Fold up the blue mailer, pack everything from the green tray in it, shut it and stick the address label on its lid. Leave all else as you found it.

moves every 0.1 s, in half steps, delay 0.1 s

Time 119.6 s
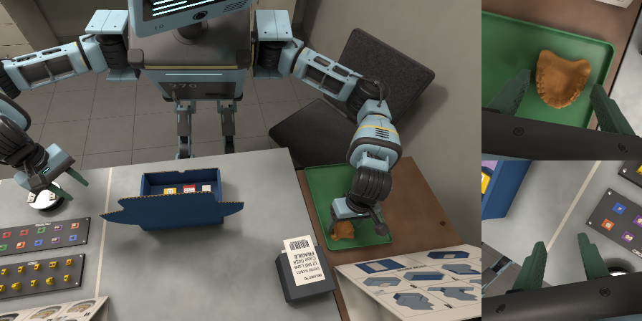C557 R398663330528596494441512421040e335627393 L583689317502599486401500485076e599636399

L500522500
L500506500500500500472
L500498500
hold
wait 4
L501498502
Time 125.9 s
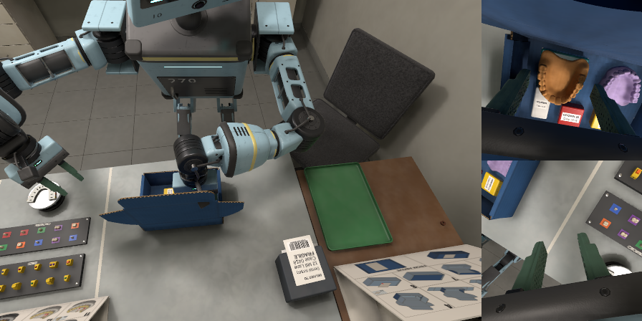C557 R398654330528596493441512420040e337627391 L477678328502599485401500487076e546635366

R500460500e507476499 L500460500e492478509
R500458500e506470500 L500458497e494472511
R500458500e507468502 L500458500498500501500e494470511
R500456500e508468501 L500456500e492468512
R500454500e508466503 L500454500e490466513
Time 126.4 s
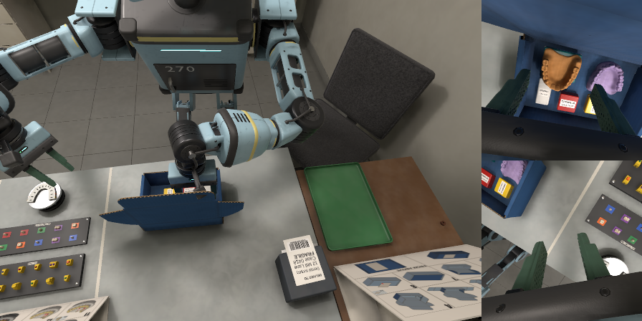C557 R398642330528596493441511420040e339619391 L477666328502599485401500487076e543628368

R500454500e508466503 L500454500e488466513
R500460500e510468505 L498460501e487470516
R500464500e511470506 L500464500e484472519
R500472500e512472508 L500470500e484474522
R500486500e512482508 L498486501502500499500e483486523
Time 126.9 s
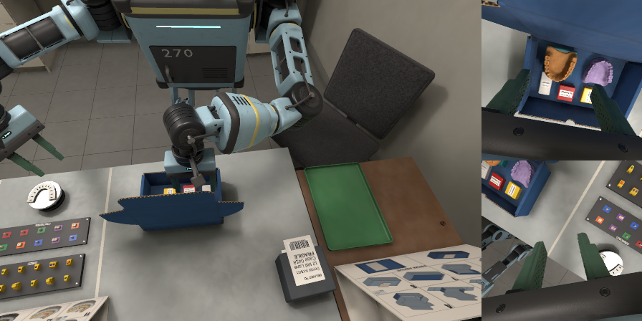C557 R398630330528596493441511420040e342610391 L477654328502599485401500487076e540620373

R499502498503500500500e511502501 L498502501e485508516
R500508500e507510496 L500508500
hold
L502492499500500500500
R500494500
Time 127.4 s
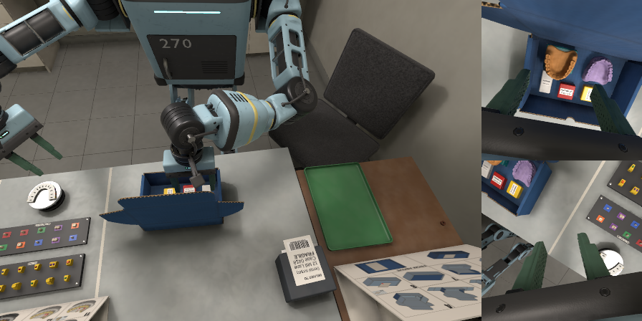C557 R398629330528596494441513421040e344609392 L477653328502599486401500487076e537620376

R502498499500500500504 L503496500500504500492
R519506494501494502500 L530484504498528504500e549482502
R539514487500486503500 L562470510499554508489e591474511
R551516485500482503500 L580462513499568511500
R552516487501482504500 L581462515499572511492
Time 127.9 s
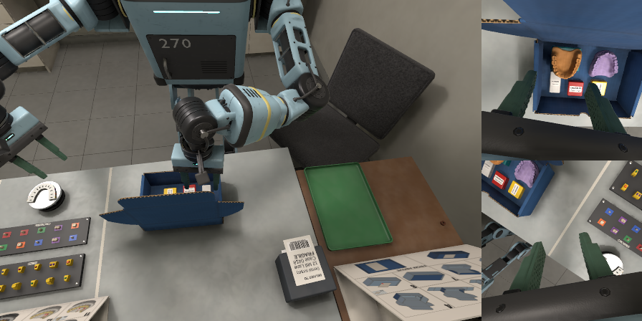C557 R401630329527596496445512418044e347609389 L483650329497599486400498507060e547617377

R548518485501482504500 L578462514499572508500
R547518484501482502500 L577462513499572508494
R544522478500476497500 L569466504498570510500
R540526470496470493500 L556474491498570510500
R532530457496462483500 L535486470497568508500
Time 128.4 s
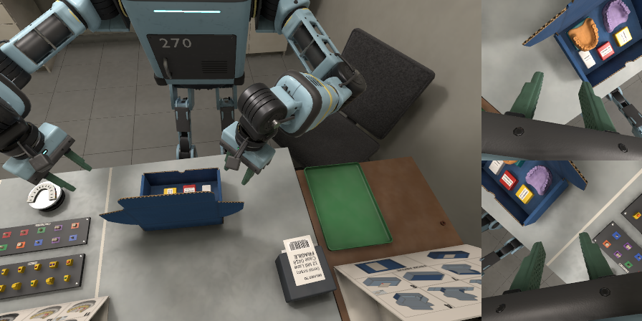C557 R415636324526596502461513409044e358611381 L504640332479597493427489568046e569614384

R522536446493456474500 L514496451495564507500
R514536443492454470500 L499504443494558505500
R508534445492456470500 L494508441494552505503
R508526454492462472500 L494506450494542505500
R505514475494478484500 L495504473495522504495
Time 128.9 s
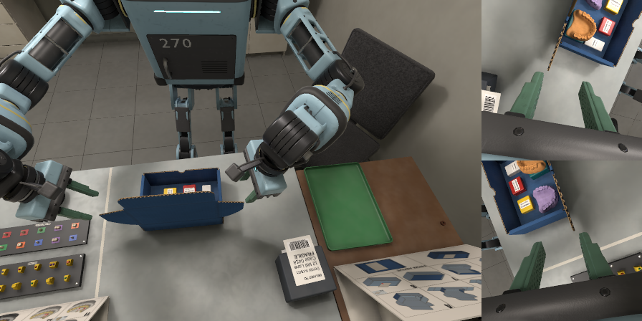C557 R421645311545588512503512401044e370614375 L508639320470595504477489597049e562610380

L498500491
L500500500499500498500
hold
hold
hold
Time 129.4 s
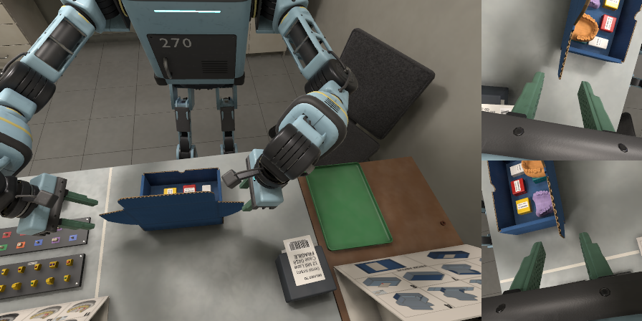C557 R421647308550585515513509401044e374613373 L508640316470595505487491599044e559609379

hold
hold
hold
R511518504500500500496 L493520501500500500496
R522538505500500500492 L487540500500500500492
R526546506 L484550503
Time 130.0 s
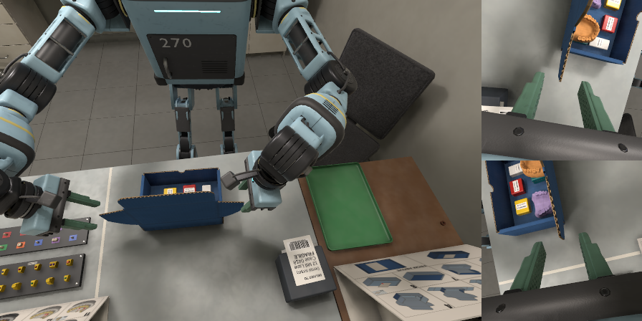C557 R423649308550585514513509401036e374614373 L507643316470595505487491599044e559609379

R524538506500500500464 L486544502500500500460
R515524505 L490528501500500500460
R507508502 L496510501500500500460
L500500500498500501465
hold
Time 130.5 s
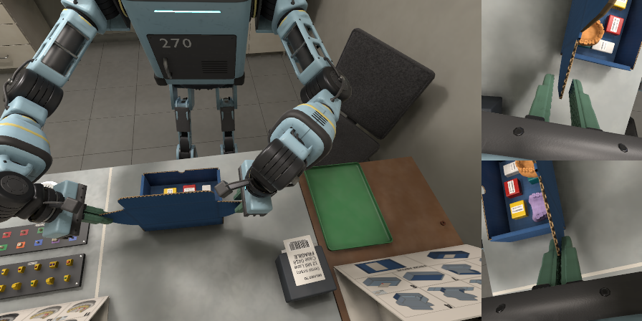C557 R427656309550585515513509401002e376619374 L504650317470595505487491599014e557614379

L500500500500500500500
R498500501498504501500 L501498502502496499500
R498500510498524501500 L498498510500476497500e519500507
R499500520498544504500 L496498520499454496500
R502498530495558504500e421528549 L491498529496442495500
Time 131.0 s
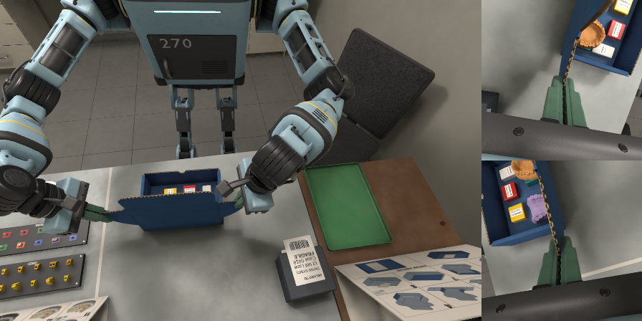C557 R427656310551586508501509400002e373621376 L504650318470595501475491596002e560615380

R504500536493566504500 L488498532496436495500
R508502540491568502500 L482500531493430495500
R514502541490570501500e464540550 L479502531492428497500
R518506540487574498500e483546541 L476504531489426499500
R523508536486574496500e496542530 L474506531486426502500
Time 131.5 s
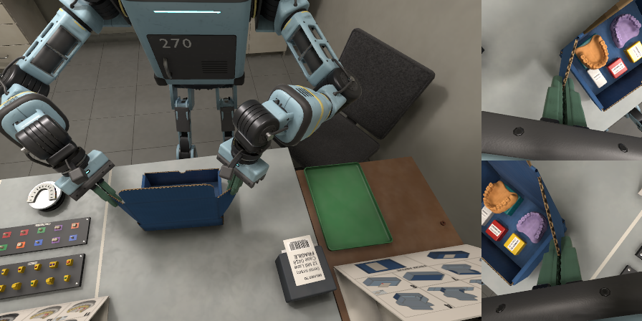C557 R429656320541586469441500420002e355629390 L500650326481595477422500563002e567619385

R526512533483574493500 L469508529484424503500
R529516531482574492500 L467510526481422506500
R529518528478572487500 L467514523477426510500
R528520523478566484500 L470514520475434511500
R523524520474552482500 L476516521471448509500
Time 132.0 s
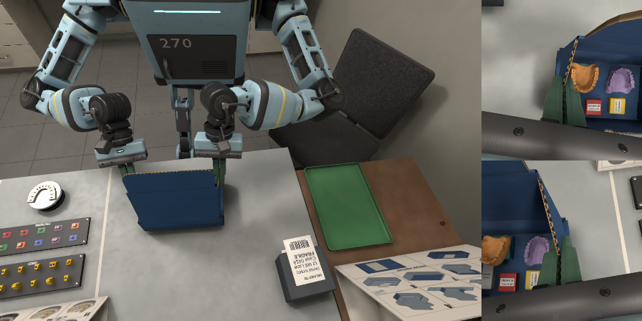C557 R437659329514573433403497477002e361643395 L491653334503588452400502497002e560627385

R513528518469532485500 L484520522466468506500
R504530517465514490500 L491526523463486503500e502528514
R497532515464504494500 L495530525463496497500e512522516
R495534512463498497500 L498530523462504493500
R492534509465494499500e468512549 L500530518464506492500
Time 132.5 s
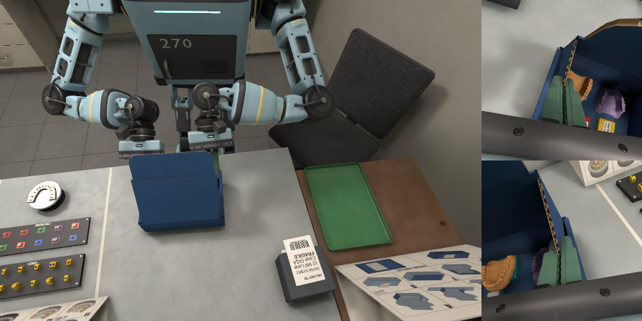C557 R439665334506546412400505496002e365656405 L488660340513567427403495478002e556635387

R491530508471490504500 L502526514471508491500
R491522505480488507500 L503518510481512487500
R494516502490490506500 L504510505491510489500
hold
R498506501501498502500
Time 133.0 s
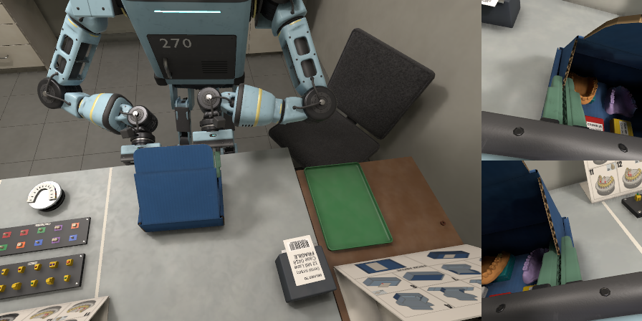C557 R437670335512527404401500487002e358656414 L489665343511550414401500487002e560638391

R500506500
L500500500
L500500500501500502518
R500506500501498502500 L502500499500500500500
R497506500501496502500 L502500499502502499500
R496506498503496503500 L498488523
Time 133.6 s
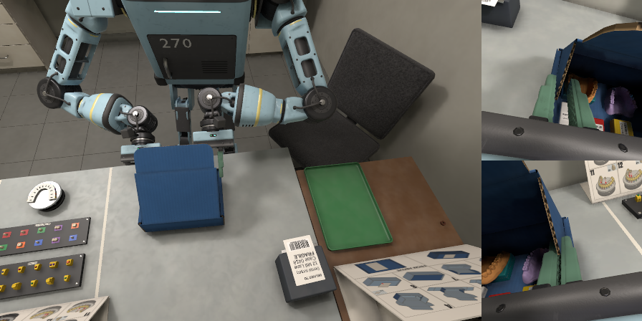C557 R437670335513526404401499487002e358656414 L489665343511550414401500487020e560638391

L494468555502502499493e490498495
L526468554504492502500e508496501
L579480521511476504492e544494517
L599486483525482510500e578478533
L581474456537502521495e597452536
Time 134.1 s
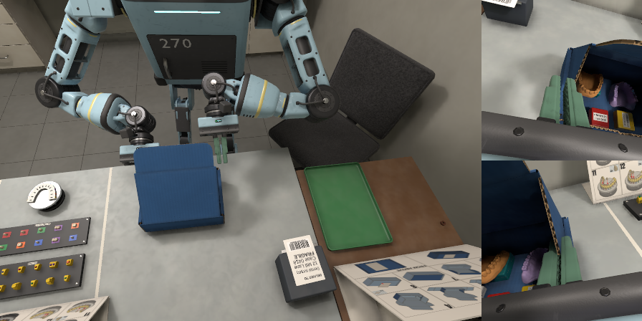C557 R437670335514526405401498485002e357656414 L496659352516554417402500480005e564638392

L549458453543516529500e583438526
L519444460544520533500
L484432472544518536500
L450426488543516537500
L421434500538514535500
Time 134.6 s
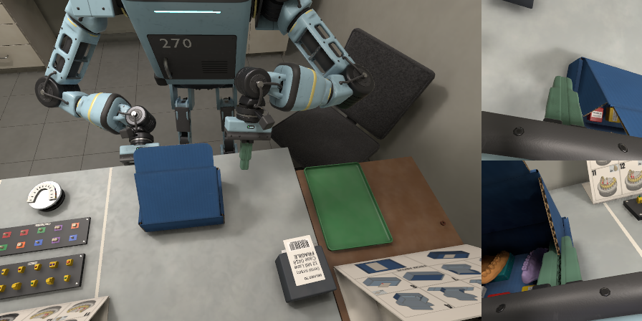C557 R437670335514526405401498485002e357655414 L507647341491582444403480487000e581624396

L398458504527510532500
L385482504518508527500e429506458
L385496507512506524500e430512465
L403504513509504519500
L432520522
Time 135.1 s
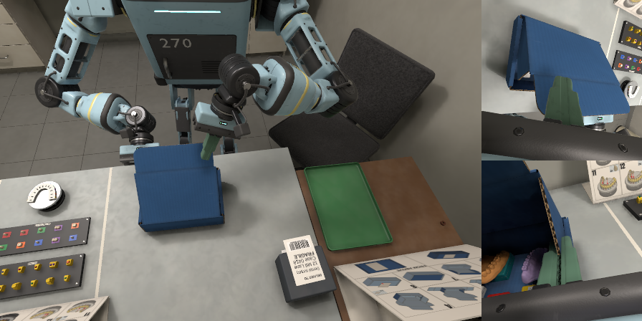C557 R437670335514526405401498485002e357655414 L480636342462586466411456488000e565623385

L458530528
L472538532
L482544526
R499504498503502503500 L490556516
L495558504
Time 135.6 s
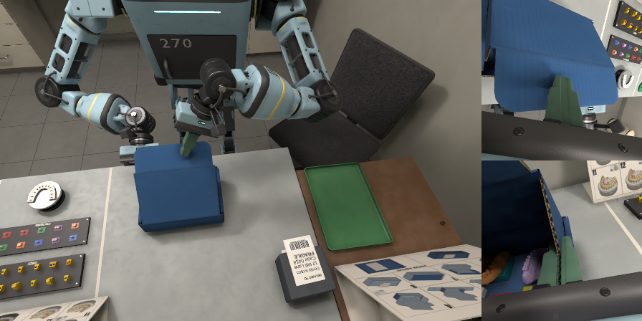C557 R437670335515526405401499484002e356656415 L468644349459585468413453488000e558629385

L499552493
L501544483498500501500
L502542475494496500500
L502538469487492498500
L504532465480490496500
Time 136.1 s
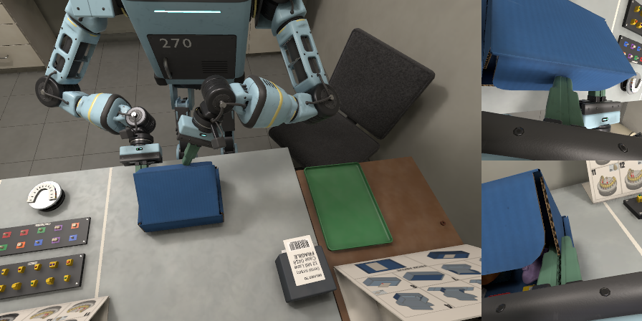C557 R437671335514526404401499485002e356656415 L468655347459584465413452489000e559635388

R502500499 L504522465479488497500
L505512469482488497500e500504503
L505504478486492499500
hold
L504498502503502500500
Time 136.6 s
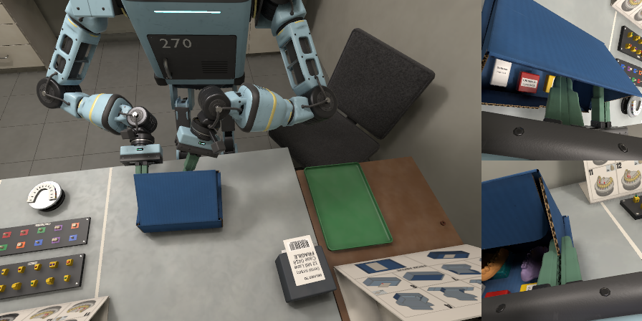C557 R437670335512527404401497487002e358656414 L468659340464578449413452489000e558638390

L502494517517508501500
L499486530525512502500
L497478534525514502500
L498478528517510501500
L500486513
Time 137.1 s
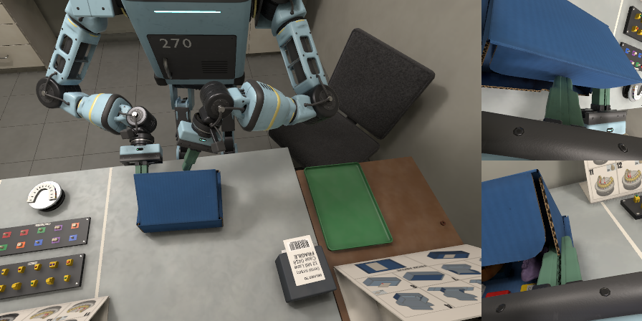C557 R437670335512527405401498487002e357656414 L468657346459584465413453488000e559636389

hold
L502500499
hold
R500502500500498500518 L500502497500502500500
R497502497500500500500 L500502494500504500500
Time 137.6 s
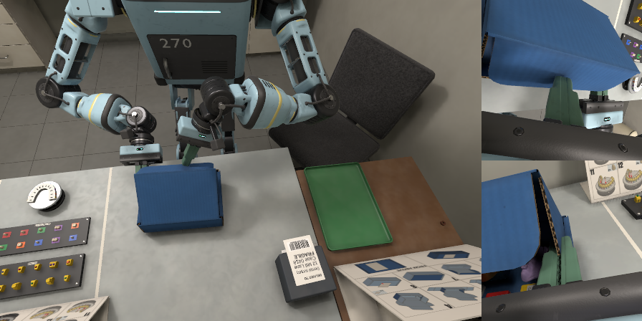C557 R437670335513527405401498486002e357656414 L467655348458585468413453488000e559635388

R494496508 L501502492
R492488536
R491482560e480498523
R492480567e481498524
R471480543506510500491e483494517
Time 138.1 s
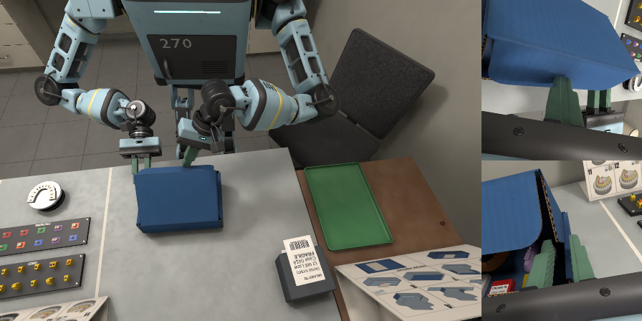C557 R435668342513527405401498486020e354655417 L468655347458585469412453490000e559635388

R429476498519528497500e485484497
R418474460530530495490e489478481
R449474444540510494500e495480473
R482472439544492493500e507484465
R499474440547484491495e522492455
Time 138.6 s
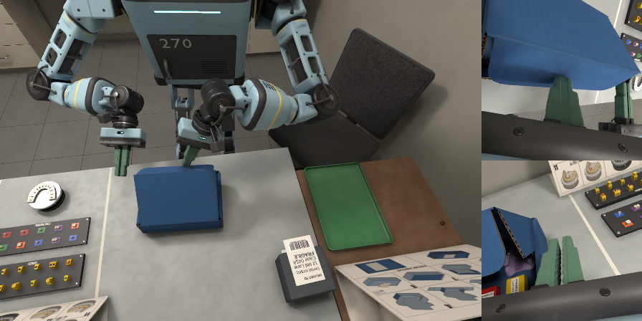C557 R422662341500546411400501500005e351651416 L467655347458585469412453490000e559635388

R517476443553482488500e539486432
R534480447559480486500
R559482452562482483500
R584490462567486479500
R597498469565486481500
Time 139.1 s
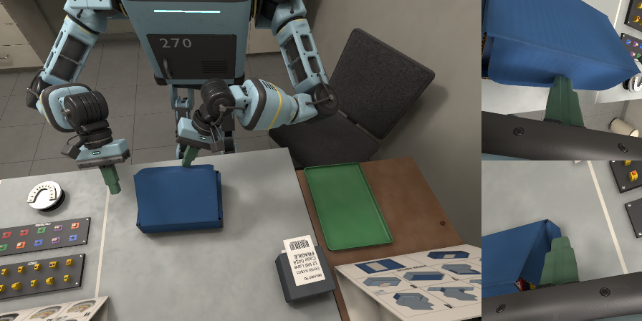C557 R428656325520582447402516488000e363646396 L467655347458585469412453490000e559634388

R598508473558486484500
R601524479551488488500
R602542483542488490500
R583548495529490494500
R545538509
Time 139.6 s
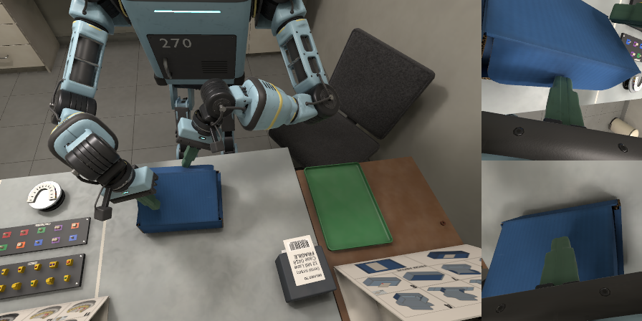C557 R456660319536593498407536489000e393637377 L467655347458585469412453490000e559634388

R514524517502500499500 L498510504
R500516516 L498526510
R498514513 L498540510
R498514513 L498546507
R498516513 L500544506
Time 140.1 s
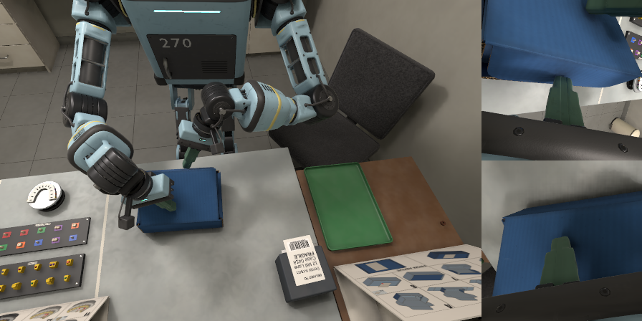C557 R462666322537593504408538489000e397639378 L467660348458585469412453490000e559637390

R499516511 L498542504
R498514510 L498536504e505512509
R498516510 L500526506
R497518508 L501518507500500500500
R498516507 L499510508
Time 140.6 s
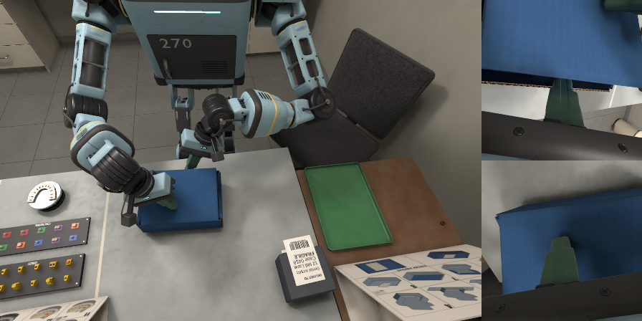C557 R462669324538593503408538489000e396642380 L467670350458585469412453490000e560642393

R497514505 L500504506
hold
L500500500
hold
hold
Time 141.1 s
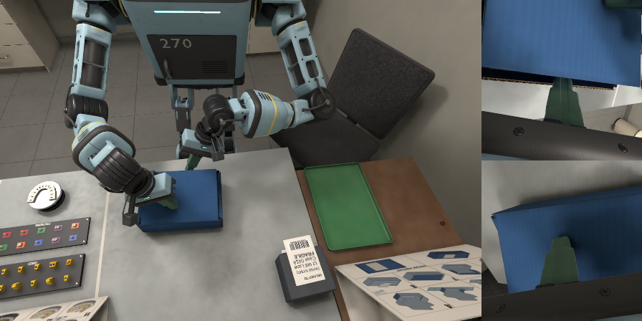C557 R462670325538593504408538489000e395643380 L467672352458585469412453490000e561643394

hold
R500512503501504502500 L507484518500502500500
R500518503 L518466530499506498514
R500520503 L540460510490514482507
R500522503500502500500 L563464478483522465507
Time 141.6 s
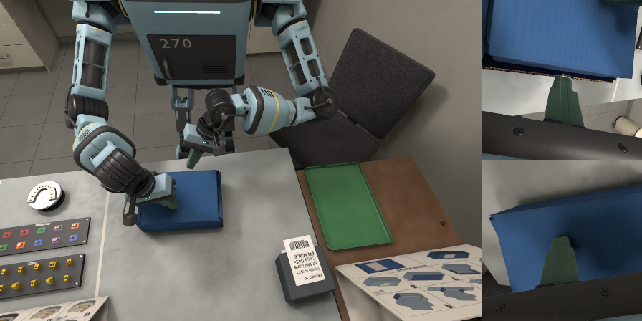C557 R461671325538593503408538491000e395643381 L469668355458585469412453492002e563641394

R500520503 L581472456477528449500
R500514503 L596478449473532441500
R500494506 L605482444469536437500e535430488
R499478520 L611486439467538434514e540434497
R494478555 L612490437465540432512e539444506
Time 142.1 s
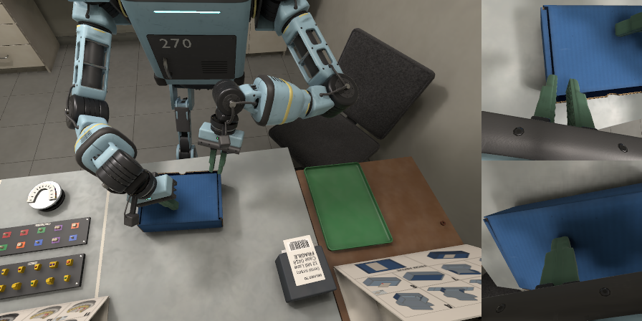C557 R462673326538593503408538491000e395645382 L491661344489589456403500524008e570625389

R491492584 L610494437466540429504
R493514572 L607498437464538431500
R496528541 L605502438465538432505
R497530515 L604510440467538434500
R500522503501500502500 L597516441468538435505e541488536
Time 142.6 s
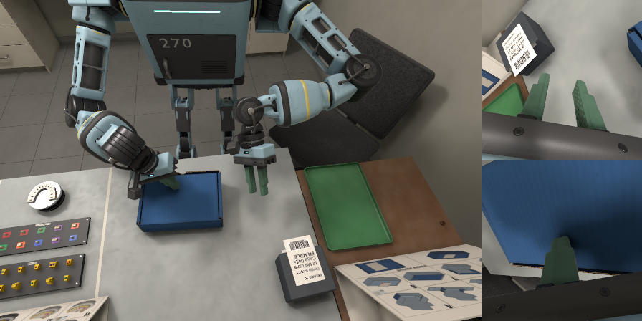C557 R460673341538593503408538491000e388652389 L521659327519566428439566544031e582614394

R500514500 L588528446469534440500e533496532
L576532453471530448500
L545526472484520469500
L515510490495508488500
L499502498
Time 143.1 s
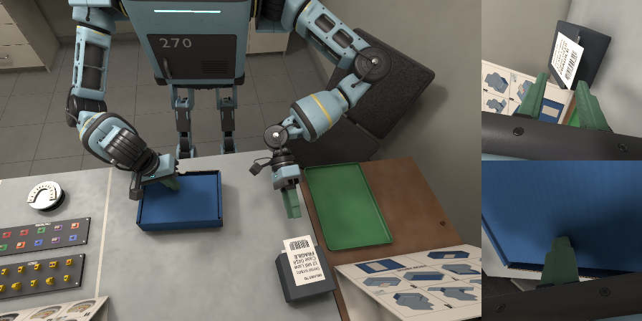C557 R460675341537593503408537492000e388652390 L543665314521535409492594534036e590614402

hold
hold
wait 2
L499502498
hold
hold
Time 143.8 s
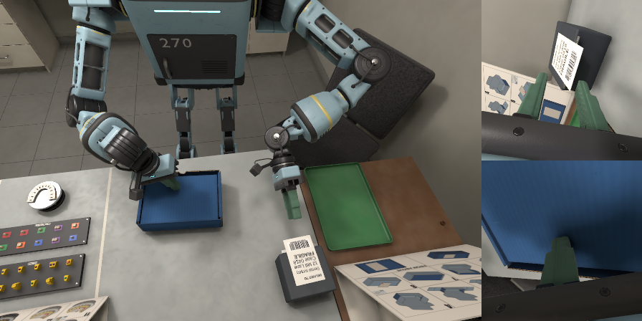C557 R460675341537593503408538492000e388652390 L543666314521534408493594534036e590614402

hold
R500478494 L505528475498500501494
R497448487497496503500 L511552451
R473436465479472515500e478436453 L511548446500500500500
R451448452465450527500e458418449 L511528451500500500470
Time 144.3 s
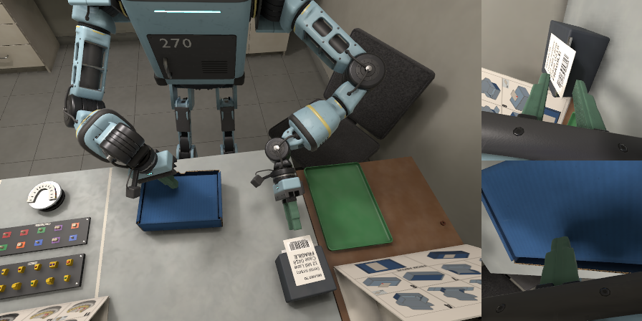C557 R459668339535594501407535487000e389650388 L544673307521534408492594533030e587617400

R459470464474462522500 L506512471
R485490489
hold
R499500496498498501514 L500514503
R487492482493488504511 L500498503
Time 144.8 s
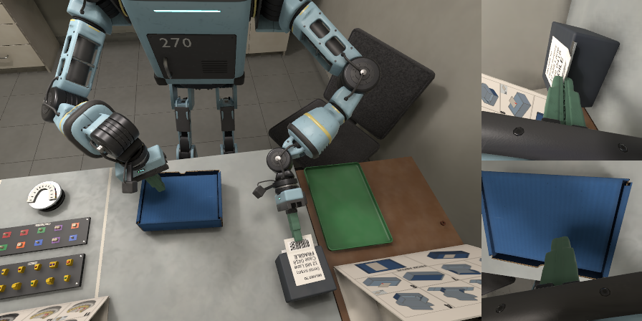C557 R453662334524597494409520462000e383639381 L545673302521532407493595531000e584619397

R474480470487476509514 L500480503e510478499
R466476463486470512500 L498456507e514468501
R463478463488470513516 L498442510e517466507
R463480463488470513500 L499436511e518466508
R466484463490470513500 L498442507
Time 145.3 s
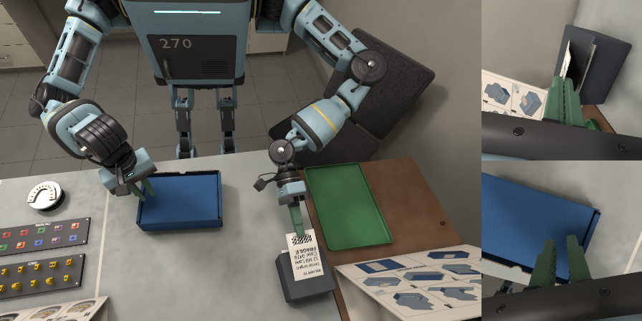C557 R445657325517598488420506440023e380633378 L545663303521534408492594533000e587613398

R479492476495482510500 L501466504
hold
L500500500
hold
hold
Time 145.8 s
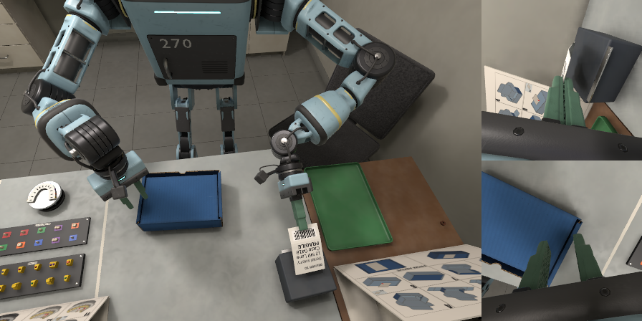C557 R441656321513598486427500432030e379629376 L545657304520534408492594533000e589609399

hold
L453498528500504500500
L406494557500508500500
L389492567500510500500e471508475
L389492564500512500500e463508469
